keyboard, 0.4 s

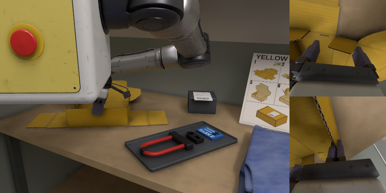R -184 349 881, -21 98 -1, 3 0 -100, 3. L -306 341 1044, 0 100 -3, -1 3 100, 94. Base. Camera 417, 0 31 95, 100 1 0

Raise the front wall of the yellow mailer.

R> x3 L> d1 r16 s38 k1
